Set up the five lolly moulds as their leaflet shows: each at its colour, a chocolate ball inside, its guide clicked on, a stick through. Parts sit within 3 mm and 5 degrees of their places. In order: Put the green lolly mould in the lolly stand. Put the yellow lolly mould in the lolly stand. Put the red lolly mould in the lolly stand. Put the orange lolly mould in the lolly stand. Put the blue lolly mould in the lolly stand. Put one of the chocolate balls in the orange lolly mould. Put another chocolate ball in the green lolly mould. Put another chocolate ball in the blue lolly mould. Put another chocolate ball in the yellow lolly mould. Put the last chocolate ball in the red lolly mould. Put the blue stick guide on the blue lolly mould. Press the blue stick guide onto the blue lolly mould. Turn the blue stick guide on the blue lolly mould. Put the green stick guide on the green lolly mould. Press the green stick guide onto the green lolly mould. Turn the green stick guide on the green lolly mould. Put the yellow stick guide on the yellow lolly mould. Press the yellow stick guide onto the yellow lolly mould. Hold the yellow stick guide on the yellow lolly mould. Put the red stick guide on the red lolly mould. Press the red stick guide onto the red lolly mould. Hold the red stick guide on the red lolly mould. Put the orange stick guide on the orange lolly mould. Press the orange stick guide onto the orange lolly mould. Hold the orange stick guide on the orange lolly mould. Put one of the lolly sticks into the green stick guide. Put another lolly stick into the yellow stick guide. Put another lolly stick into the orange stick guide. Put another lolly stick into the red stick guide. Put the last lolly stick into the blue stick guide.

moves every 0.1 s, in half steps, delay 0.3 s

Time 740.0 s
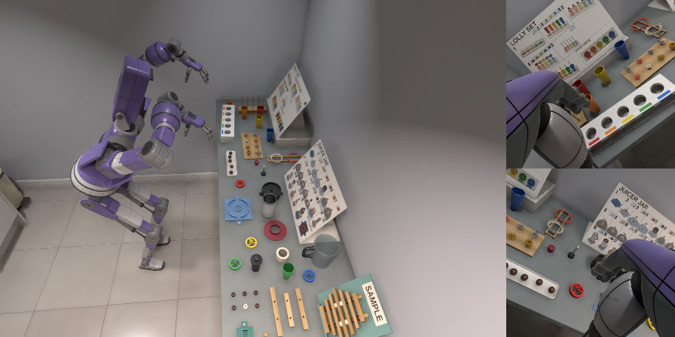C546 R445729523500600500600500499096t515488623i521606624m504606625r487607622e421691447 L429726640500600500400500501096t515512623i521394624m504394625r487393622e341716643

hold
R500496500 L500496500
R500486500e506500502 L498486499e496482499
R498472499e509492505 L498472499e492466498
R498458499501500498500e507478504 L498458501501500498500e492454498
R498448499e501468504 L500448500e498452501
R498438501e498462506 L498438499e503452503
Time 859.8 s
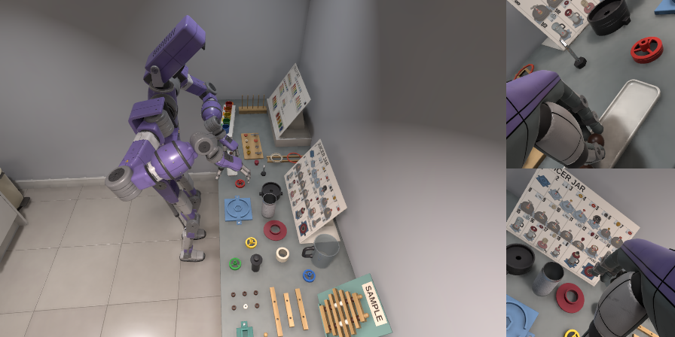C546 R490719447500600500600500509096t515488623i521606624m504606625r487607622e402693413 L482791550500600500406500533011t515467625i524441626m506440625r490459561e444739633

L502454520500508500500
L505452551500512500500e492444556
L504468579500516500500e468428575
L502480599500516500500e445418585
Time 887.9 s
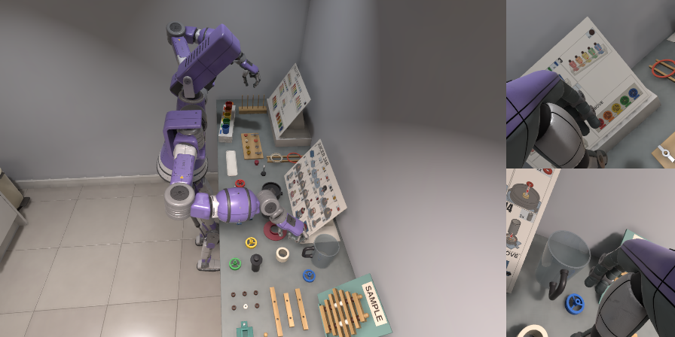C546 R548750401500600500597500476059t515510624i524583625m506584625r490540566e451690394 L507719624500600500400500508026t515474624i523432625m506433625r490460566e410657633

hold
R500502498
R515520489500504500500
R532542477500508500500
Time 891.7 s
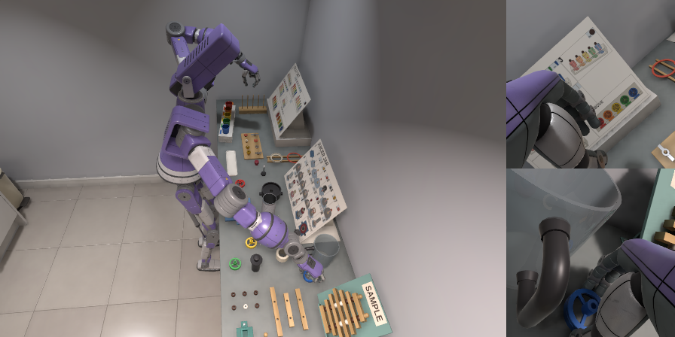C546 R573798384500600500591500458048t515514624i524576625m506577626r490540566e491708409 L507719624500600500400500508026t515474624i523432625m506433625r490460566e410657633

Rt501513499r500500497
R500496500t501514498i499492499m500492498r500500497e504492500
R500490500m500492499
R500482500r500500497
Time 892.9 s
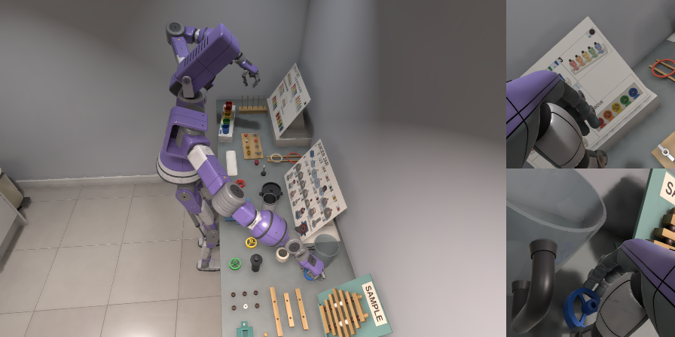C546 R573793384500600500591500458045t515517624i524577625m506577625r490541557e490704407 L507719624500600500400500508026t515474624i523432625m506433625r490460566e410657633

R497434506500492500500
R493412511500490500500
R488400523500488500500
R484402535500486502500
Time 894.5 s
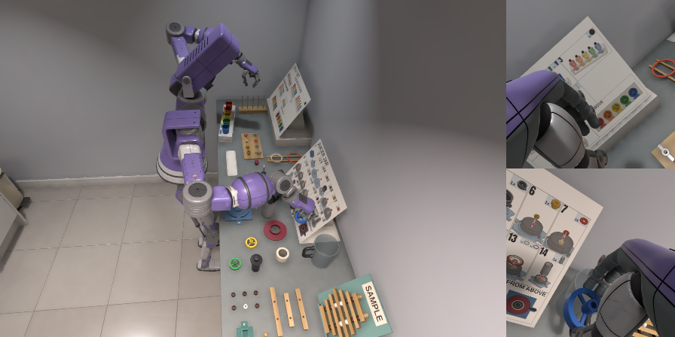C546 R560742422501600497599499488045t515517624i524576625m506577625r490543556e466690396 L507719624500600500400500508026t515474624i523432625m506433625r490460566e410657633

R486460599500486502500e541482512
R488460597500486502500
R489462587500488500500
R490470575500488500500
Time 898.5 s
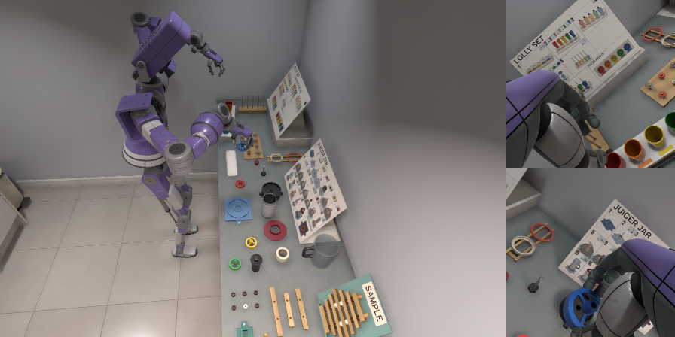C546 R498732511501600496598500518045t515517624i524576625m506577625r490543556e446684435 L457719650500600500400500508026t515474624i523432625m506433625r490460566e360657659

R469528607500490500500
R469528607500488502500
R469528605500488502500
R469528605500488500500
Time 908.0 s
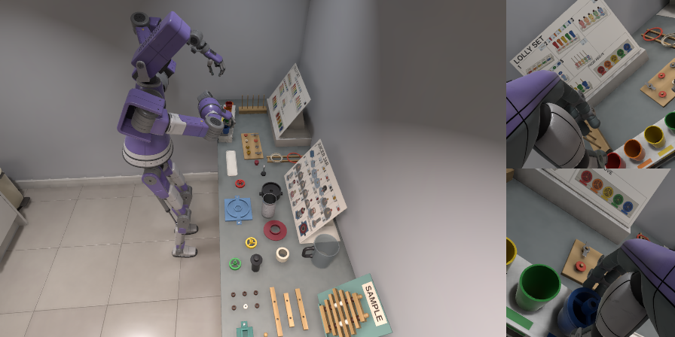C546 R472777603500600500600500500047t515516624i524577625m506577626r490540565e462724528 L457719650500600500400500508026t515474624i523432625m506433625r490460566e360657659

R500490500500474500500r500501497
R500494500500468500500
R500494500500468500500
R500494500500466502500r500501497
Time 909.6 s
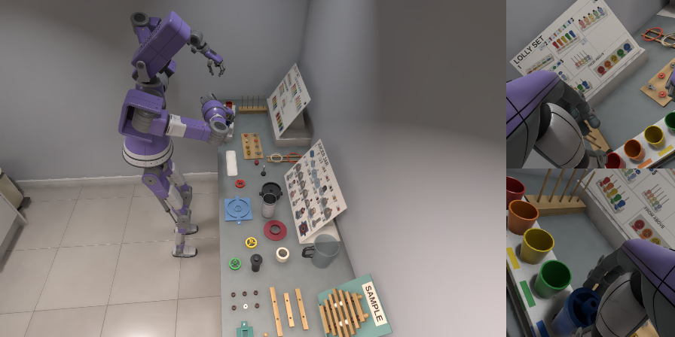C546 R472772603500600500583500556045t515516624i524576625m506576625r490542556e469720515 L457719650500600500400500508026t515474624i523432625m506433625r490460566e360657659

R500518498
R500512500
R500510500
hold
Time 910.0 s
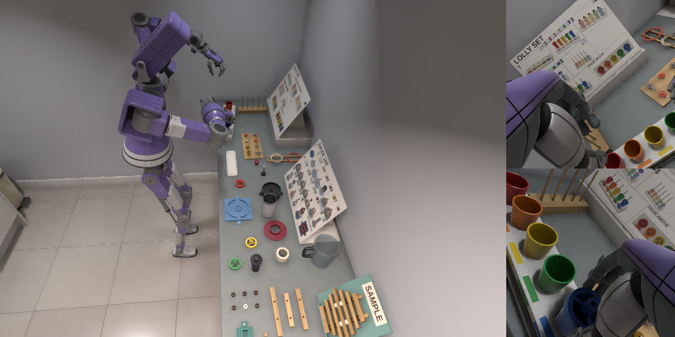C546 R472775603501600502582499558045t515516624i524576625m506576625r490542556e469722513 L457719650500600500400500508026t515474624i523432625m506433625r490460566e360657659

hold
hold
Rt500506500i500497500m500497500 Lt500506500i500494500m500494500
Rt500501500i500499500m500499500 Lt500512500i500489500m500488500
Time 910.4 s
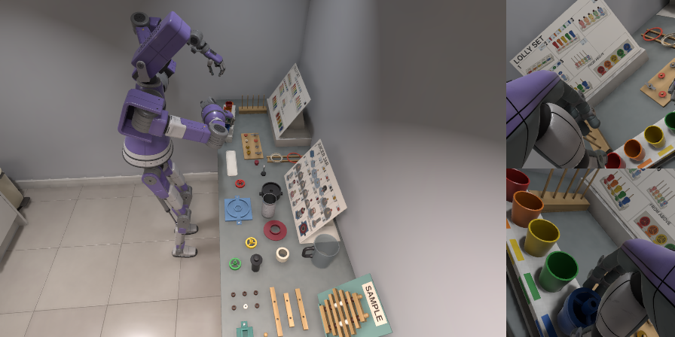C546 R472777603501600502582499557045t515516624i524576625m506576625r490542556e468723513 L457719650500600500400500508026t515474624i523432625m506433625r490460566e360657659

Rt500499500i500501500m500501500 Lt500515500i500485500m500485500
Rt500499500i500502500m500502500
Rt500498500i500503500m500502500
Rt500498500i500503500m500503500
Rt500497500i500503500m500503500
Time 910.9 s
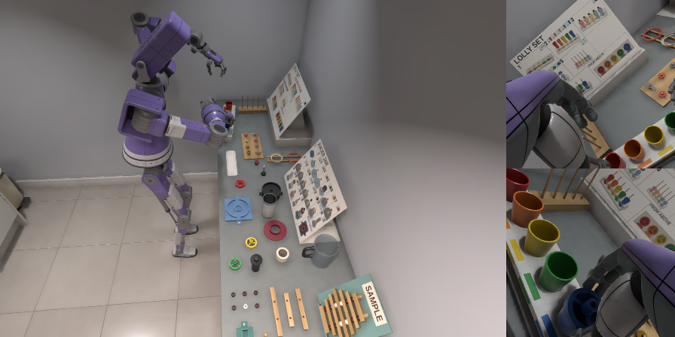C546 R472777603501600502582499557049t515514624i524578625m506577626r490542556e468723513 L457719650500600500400500508053t515487624i523419625m506419625r490460566e360657659

Rt500498500m500503500r500499503
Rt500499500r500499505
Rr500498506
Rr500499506 L506508497500498500500
Rr500500505 L519524494500496500500
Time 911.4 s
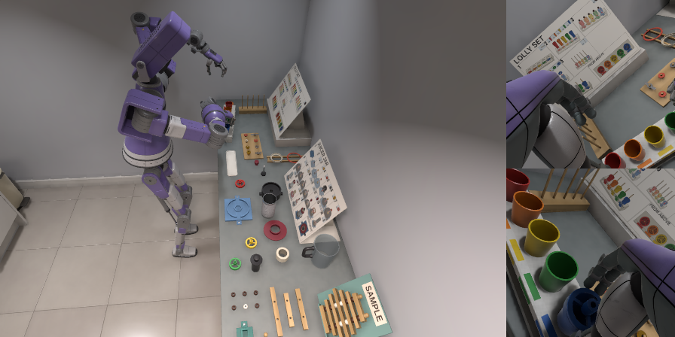C546 R472777603501600502582499557055t515511624i524581625m506581626r490542557e468723513 L457719650500600500400500508059t515490624i523416625m506416625r490460566e360657659

R500486500r500500503 L535548488500494500500
R502464500 L546572481500492500500
R505442486e513478487 L553586471500490500500
R514430459500506500500 L554592462500490500500
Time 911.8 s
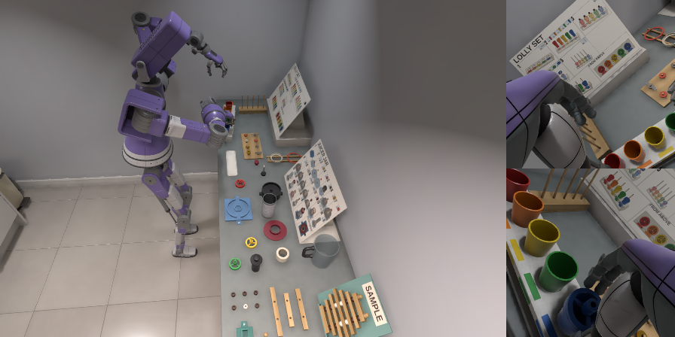C546 R472777602501600502582498557056t515511624i524582625m506582626r490540565e468723513 L458721649500600500400500507059t515490624i523416625m506416625r490460566e362657660

R521434430500510500500 L554584445500490500500
R528444410498510502500 L552570427500490498500
R529454396498510502500 L547556413500490498500
R532460391500510502500e505478398 L544542404502488498500e589678499
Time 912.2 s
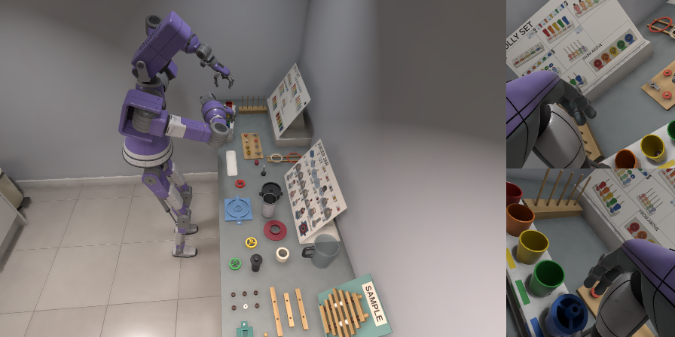C546 R473767599501600502583498556056t515511624i524582625m506582626r490540566e471719510 L468737644499600500400499501059t515490624i523416625m506416625r490460566e377665667

R532464391500512500500e497480395 L538528407502490500500e589658477
R532466391498512500500e489478394 L531518415500492498500
R530466389498510500500 L518512440500494500500
R530470389498510502500 L507508471
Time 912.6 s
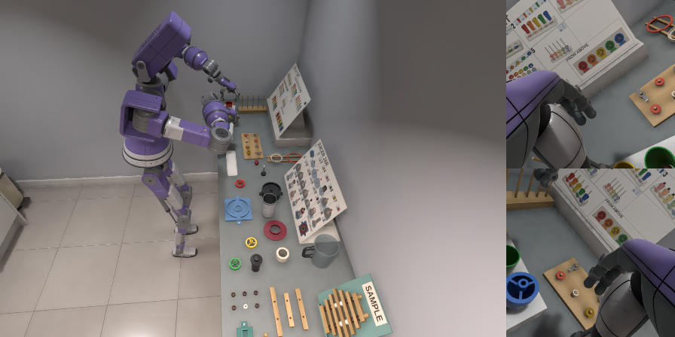C546 R479756579501600502586499550056t515511624i524582625m506582626r490540566e474713492 L478749627500600500400500493059t515490624i523416625m506416625r490460566e393697672

R528470390500510502500 L501502492
R528470390500510502500
R526468392498510500500
R524468390498510500500
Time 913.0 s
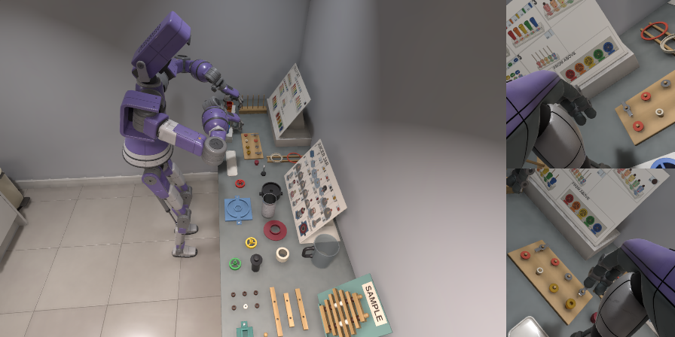C546 R485750557501600501590499544056t515511624i524582625m506582626r490540566e470708470 L482752615500600500401500488059t515490624i523416625m506416625r490460566e405715666

R520470389498512500500
R518468387500512500500
R512466387500510502500
R506466390500510502500
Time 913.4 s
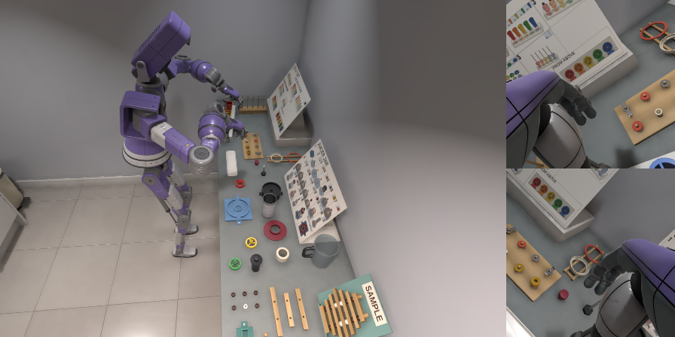C546 R490743534501600501593499537056t515511624i524582625m506582626r490540566e459701449 L482752615500600500401500489059t515490624i523416625m506416625r490460566e406715666

R500466387498512500500
R494466389498512500500
R486464390500510500500
R477462391500510500500
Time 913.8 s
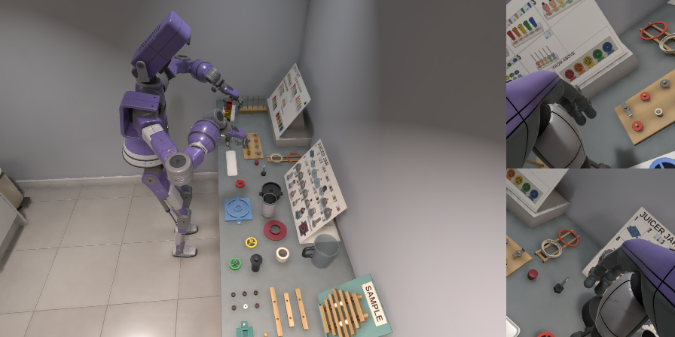C546 R492737511500600501595500530056t515511624i524582625m506582626r490540566e441695432 L482752615500600500401500489059t515490624i523416625m506416625r490460566e406715666

R469462392500510502500
R465464396498510502500
R463464396498512500500
R458466399500512500500e392490497
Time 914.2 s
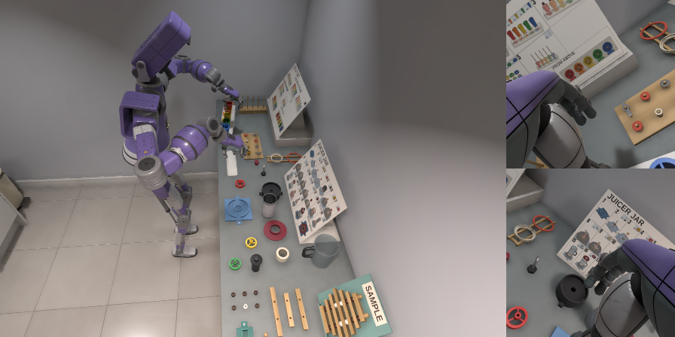C546 R489729488501600501598499522056t515511624i524582625m506582626r490540566e419689422 L482752615500600500401500489059t515490624i523416625m506416625r490460566e406715666

R458470407500510502500
R462480422500510502500
R472488445
R486496476500504500500
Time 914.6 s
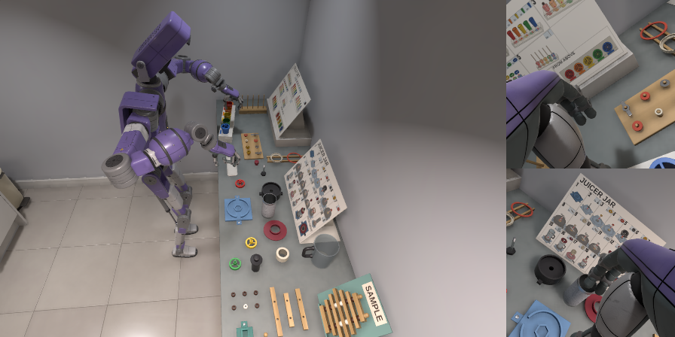C546 R481722467501600500599499514056t515511624i524582625m506582626r490540566e396685420 L482752615500600500401500489059t515490624i523416625m506416625r490460566e406715666

hold
hold
hold
L500500500
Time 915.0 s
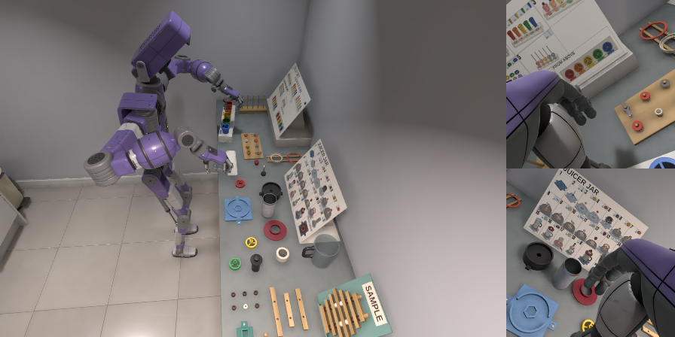C546 R475719455500600501600500510056t515511624i524582625m506582626r490540566e384684421 L482752615500600500401500489059t515490624i523416625m506416625r490460566e406715666

hold
B500499500
B500496500
B500493500
B500490500
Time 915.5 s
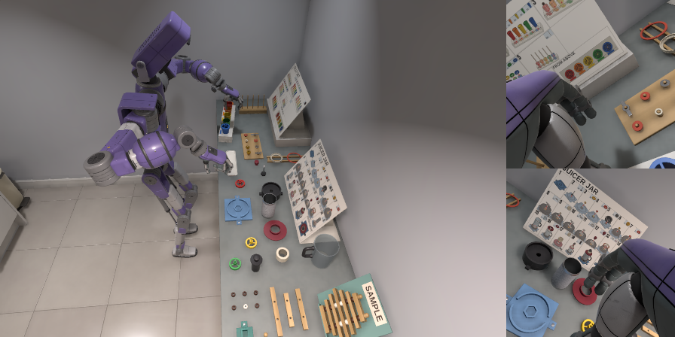C546 R475719456500600500600500509056t515511624i524582625m506582626r490540566e384684421 L482752615500600500401500489059t515490624i523416625m506416625r490460566e406715666

B500488500
B500485500
B500482500
B500480500
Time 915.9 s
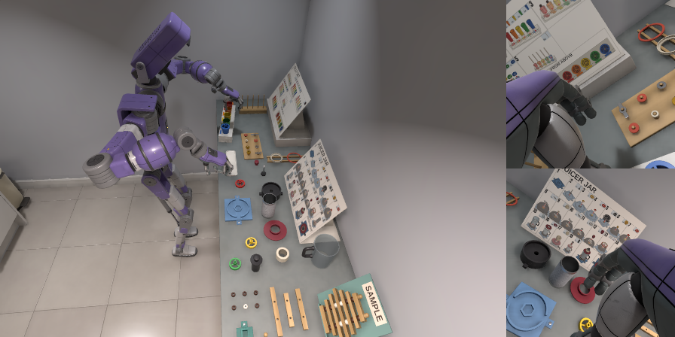C546 R475719453500600500600500509056t515511624i524582625m506582626r490540566e384684419 L482752612500600500401500489059t515490624i523416625m506416625r490460566e406715664

B500478501
R500500498 B500475501
B500473500
B500470500
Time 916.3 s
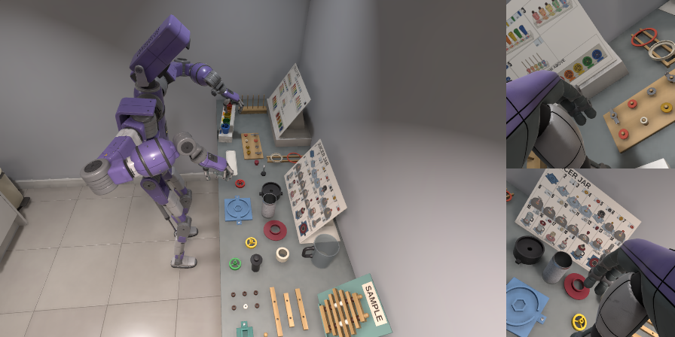C546 R476719445500600500600500509056t515511624i524582625m506582626r490540566e385684412 L483752604500600500401500489059t515490624i523416625m506416625r490460566e406715657

B500469500
B500467501
B500465500
B500463500
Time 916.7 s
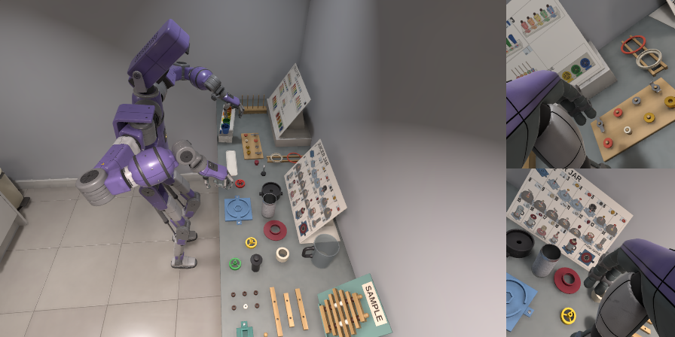C546 R477719434500600500600500510056t515511624i524582625m506582626r490540566e386684401 L484752593500600500401500488059t515490624i523416625m506416625r490460566e407715646

B500462500
B500461501
B500459501
B500459500
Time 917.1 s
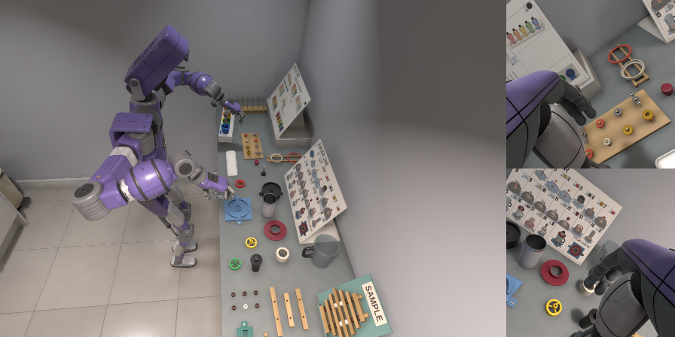C546 R479719420500600500600500510056t515511624i524582625m506582626r490540566e388684387 L486752579500600500401500488059t515490624i523416625m506416625r490460566e409715632

B500459500
B500458500
B500457501
B500458501
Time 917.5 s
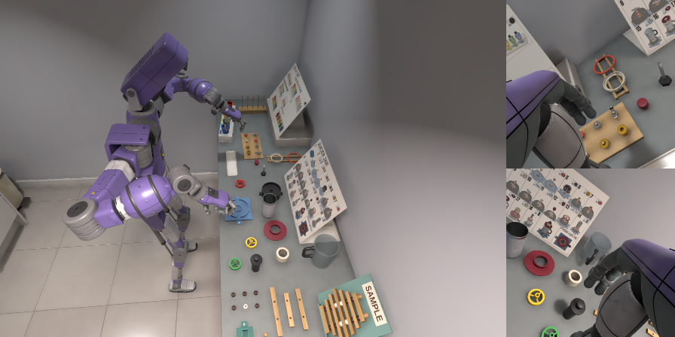C546 R480719403500600500600500510056t515511624i524582625m506582626r490540566e389684371 L487752562500600500401500488059t515490624i523416625m506416625r490460566e410715616

B500458501
B500457500
B500459500
B500459500
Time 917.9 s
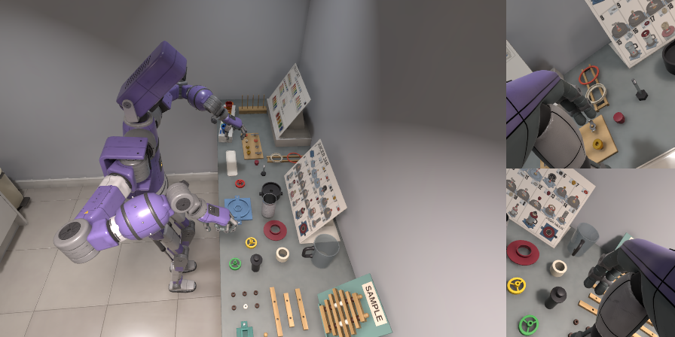C546 R482719386500600500600500510056t515511624i524582625m506582626r490540566e391684354 L489752545500600500401500488059t515490624i523416625m506416625r490460566e411715599

B500460501
B500461501
B500461500
B500463500
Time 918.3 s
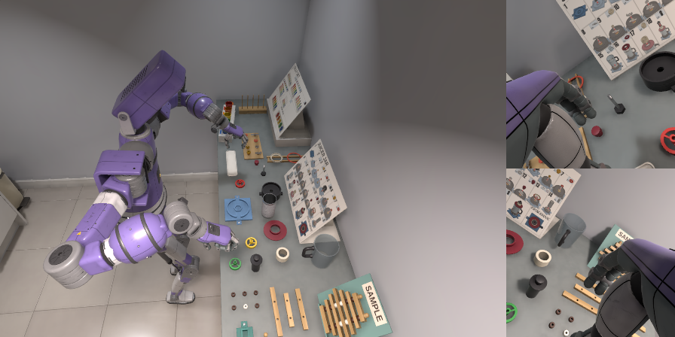C546 R484719369500600500599500510056t515511624i524582625m506582626r490540566e393684336 L490752528500600500401500488059t515490624i523416625m506416625r490460566e413715581

B500465500
B500466501
B500469500
B500470500
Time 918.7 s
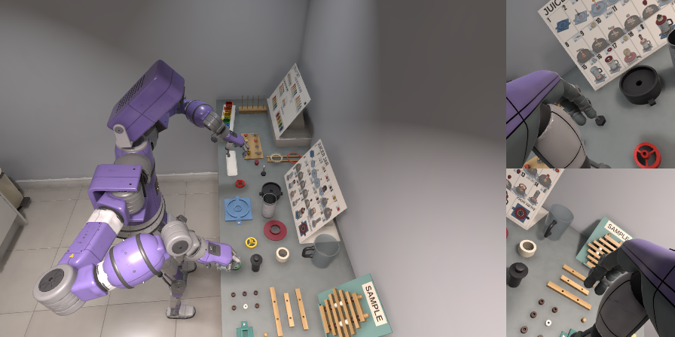C546 R486719354500600500599500510056t515511624i524582625m506582626r490540566e395684321 L492752513500600500401500488059t515490624i523416625m506416625r490460566e415715566

B500473500
B500475501
B500477501
B500479500
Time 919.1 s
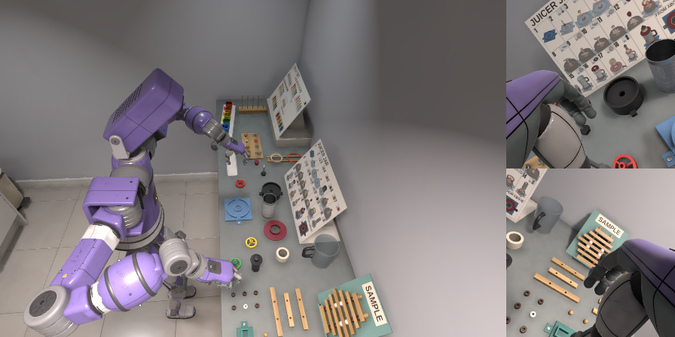C546 R487719341500600500599500510056t515511624i524582625m506582626r490540566e396684307 L493752500500600500401500488059t515490624i523416625m506416625r490460566e416715553

B500481500
B500484500
B500487500
B500490500
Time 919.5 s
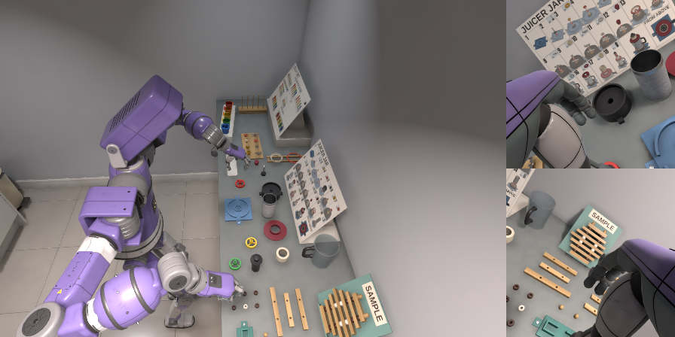C546 R488719332500600500599500510056t515511624i524582625m506582626r490540566e398684298 L494752491500600500401500488059t515490624i523416625m506416625r490460566e417715543

B500493500
B500496500
hold
hold
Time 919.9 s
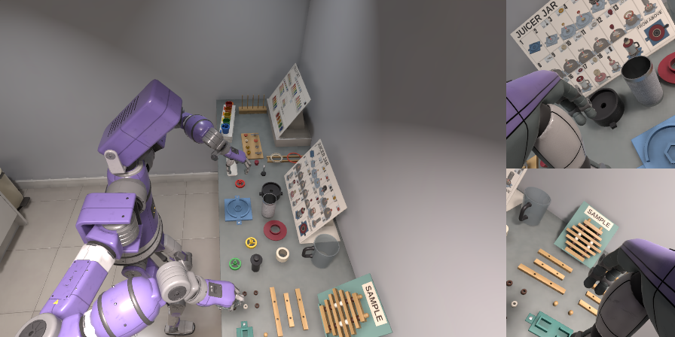C546 R489719327500600501599500510056t515511624i524582625m506582626r490540566e398684292 L494752486500600500401500488059t515490624i523416625m506416625r490460566e417715537

L500504498
L507520477500496500500
L514540451500490500500
L518556432500488500500
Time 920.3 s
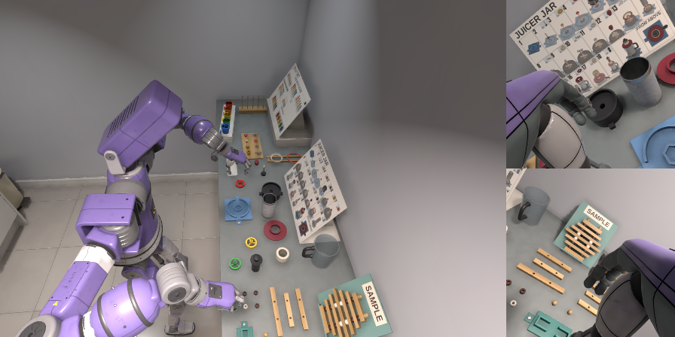C546 R489719326500600500599500510056t515511624i524582625m506582626r490540566e398684291 L495752486500600500401500488059t515490624i523416625m506416625r490460566e417715536

L517566421500486500500
L514570415500486500500
L511568409500486500500
L507560406500488500500
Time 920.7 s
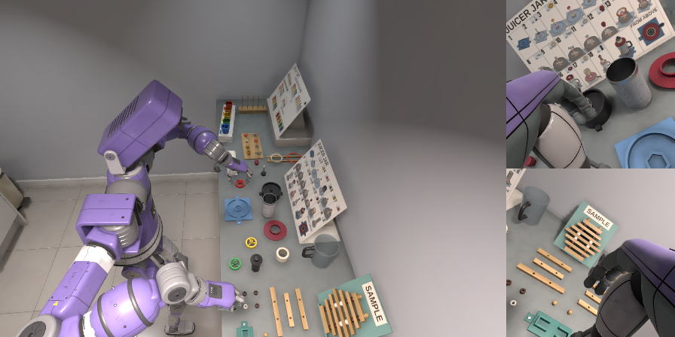C546 R489719326500600500599500510056t515511624i524582625m506582626r490540566e398684291 L497761475500600500402500481059t515490624i523416625m506416625r490460566e424725530

L505554400500488500500e542558412
L502542398500488498500e543548410
L500532393500488498500
L496522391500488500500
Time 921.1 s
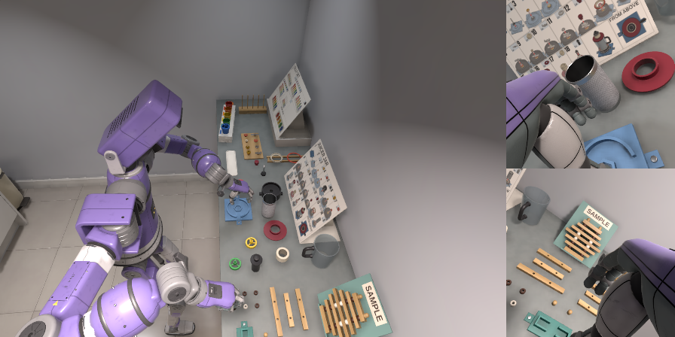C546 R489719326500600500599500510056t515511624i524582625m506582626r490540566e398684291 L499774456499600500404499472059t515490624i523416625m506416625r490460566e433741514

L496514391500488500500
L493510386500488500500
L493508388500488500500e528510393
L492506390500490500500
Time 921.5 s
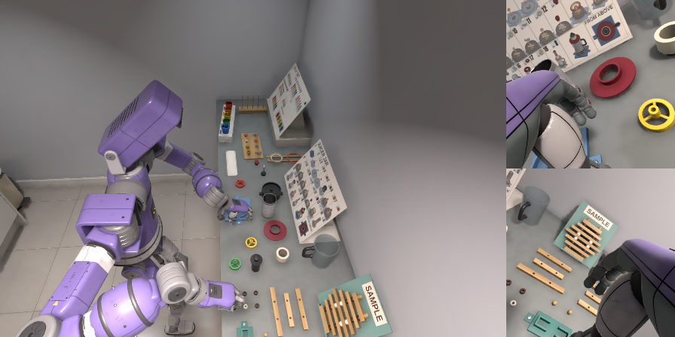C546 R489719326500600500599500510056t515511624i524582625m506582626r490540566e398684291 L499780435500600500407500463059t515490624i523416625m506416625r490460566e441750494

L494506393500490500500
L493512405500490500500e513494407
L493514421500490500500e520484432
L496520447498492500500e523480458
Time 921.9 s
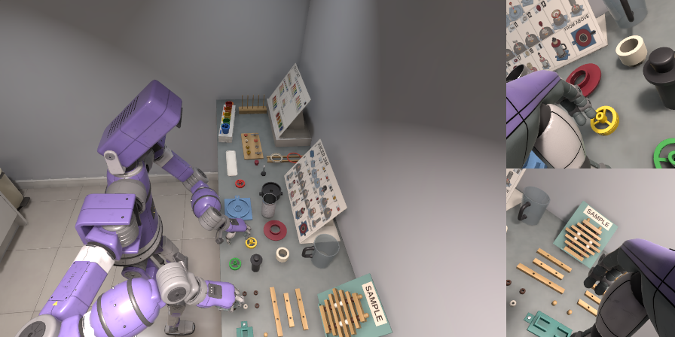C546 R489719326500600500599500510056t515511624i524582625m506582626r490540566e398684291 L497782412500600500410500456059t515490624i523416625m506416625r490460566e447753472

L498524468498494500500e517484478
L500516484e509492491
L499506494
hold
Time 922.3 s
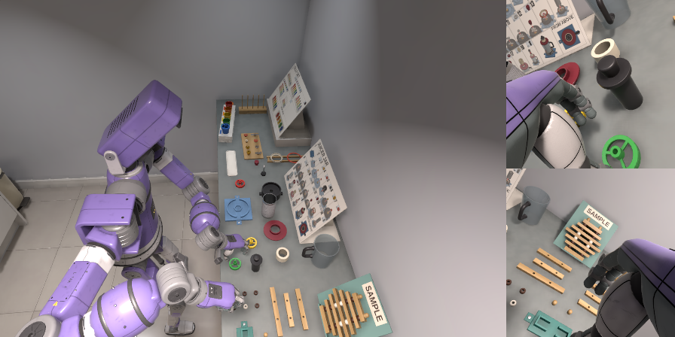C546 R489719326500600500599500510056t515511624i524582625m506582626r490540566e398684291 L496785397500600500413500450059t515490624i523416625m506416625r490460566e450751456

hold
L500520500e504496504
L500540498e509494507
L502548500e511492507
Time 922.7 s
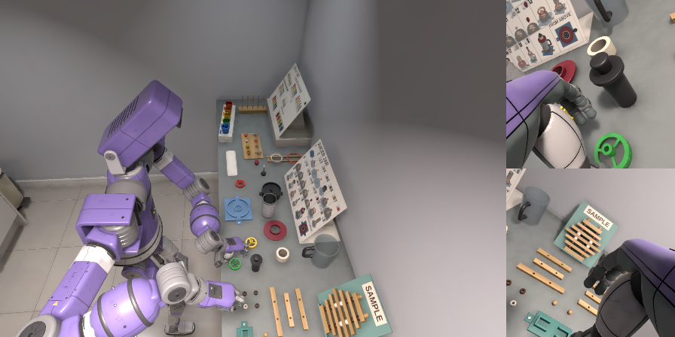C546 R489719326500600500599500510056t515511624i524582625m506582626r490540566e398684291 L495787396500600500414500449059t515490624i523416625m506416625r490460566e451750455

L500544500e511492507
L502530500e509492505
L500520502e508494503
L500512502
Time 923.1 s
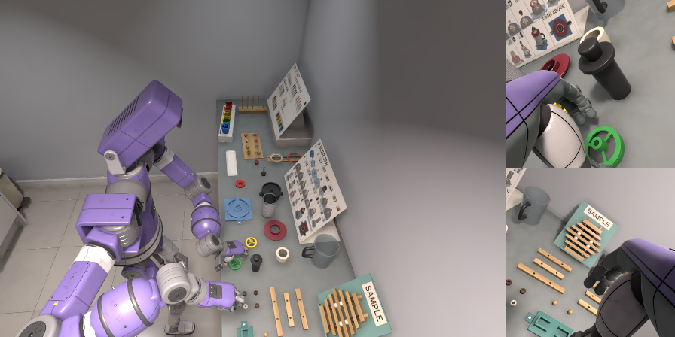C546 R489719326500600500599500510056t515511624i524582625m506582626r490540566e398684291 L496794396500600500414500449059t515490624i523416625m506416625r490460566e453749456

hold
hold
hold
Lt500493500i500505500m500505500
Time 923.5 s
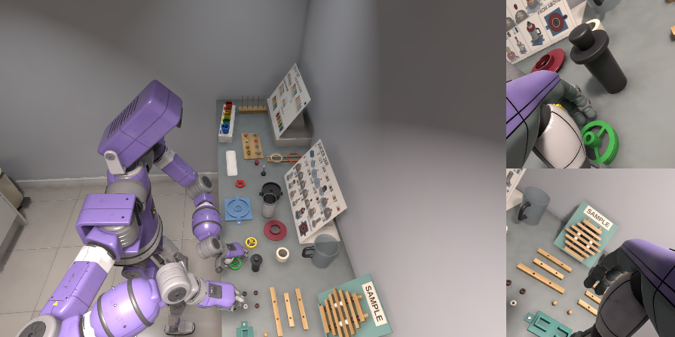C546 R489719326500600500599500510056t515511624i524582625m506582626r490540566e398684291 L496798396500600500414500449059t515490624i523416625m506416625r490460566e454747456

hold
Li500505500m500505500
Lt500496500i500505500m500505500
Lt500501500m500505500
Lt500497500i500501500m500501500
Lt500490499i500502500m500502499r500500498
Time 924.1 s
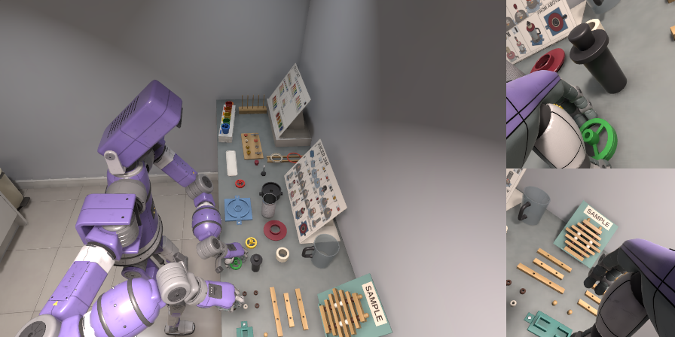C546 R489719326500600500599500510056t515511624i524582625m506582626r490540566e398684291 L496798396500600500414500449048t515484624i523420625m506421625r490460566e454747456

Lt501484498i500504500m500504499r500500497
L500496500i500506499m500506498
L500490500t501485498i499509499m500509498r500500497e510490501
L500482500r500500497e520482504
